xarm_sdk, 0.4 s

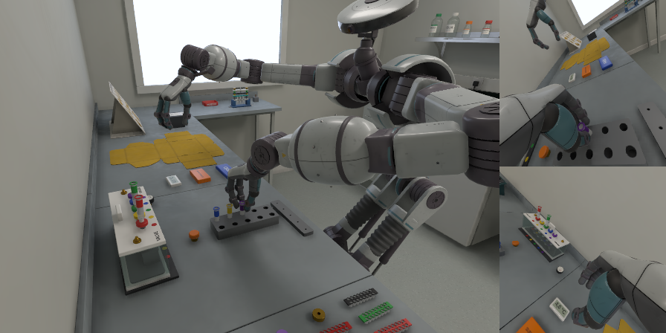R 800 -101 245, 0 0 -100, 82 57 0, 52, tips 21 22 153, 33 94 154, 9 95 154. L 595 227 69, 4 -5 -100, -58 81 -6, 12, tips 21 -42 153, 34 -74 155, 9 -75 155. Base. Camera 704 1020 544, -15 -90 -40, -99 16 1
right.set_servo_cartesian([799.5, -101.2, 245.1, 180.0, -0.1, 125.0])
right.set_gripper_position(371)
right.move_thumb(21.2, 21.8, 153.0)
right.move_index(33.4, 93.6, 154.3)
right.move_middle(9.2, 94.6, 154.3)
left.set_servo_cartesian([594.7, 227.3, 68.9, -176.6, 0.1, -144.3])
left.set_gripper_position(89)
left.move_thumb(21.4, -41.6, 153.2)
left.move_index(33.6, -74.0, 155.0)
left.move_middle(9.4, -74.9, 154.5)
base.move(0.0, 0.0, 0.0)

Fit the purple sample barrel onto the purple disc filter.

right.set_servo_cartesian([799.4, -101.2, 245.1, 180.0, -0.1, 125.0])
right.set_gripper_position(369)
right.move_thumb(21.4, 21.9, 152.9)
right.move_index(33.4, 93.7, 154.7)
right.move_middle(9.2, 93.9, 153.9)
left.set_gripper_position(0)
left.move_thumb(21.4, -45.2, 152.5)
left.move_index(33.8, -68.9, 154.3)
left.move_middle(9.5, -71.1, 153.8)
